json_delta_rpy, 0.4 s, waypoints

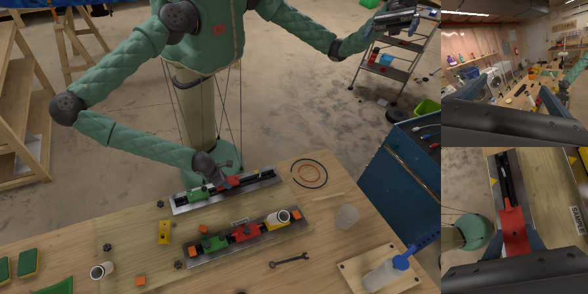R 587 -396 84, 19 46 -87, 92 -39 0, 46. L 813 68 681, 26 -96 -7, -88 -21 -42, 110. Base. Camera 1075 -866 1124, -48 43 -76, 67 74 -1

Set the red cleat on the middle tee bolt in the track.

{"right": {"position": {"x": -0.1, "y": 0.1, "z": -8.2}, "rotation": {"roll": -0.3, "pitch": 0.0, "yaw": 0.0}, "grip": 0.32}, "left": {"position": {"x": -0.3, "y": 0.0, "z": 0.2}, "rotation": {"roll": 0.1, "pitch": 0.1, "yaw": 0.0}}, "base": {"forward": -0.1, "left": 0.0, "turn_left": 0.0}}
